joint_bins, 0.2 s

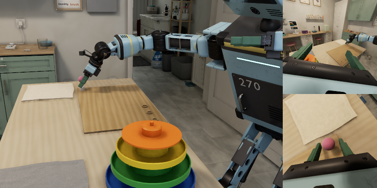R joints 103 84 -82 69 -105 54 31, 502 -760 45, 41 -34 -85, -64 -77 0, 58. L joints 84 36 -19 143 -114 65 18, 413 74 369, 53 -85 -7, -84 -51 -19, 110. Torso joints 382. Base. Camera 1109 558 493, -57 -75 -33, -80 60 2

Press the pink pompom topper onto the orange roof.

123 125 126 124 129 121 129 134 128 128 128 128 128 128 128 255 128 128 128 128
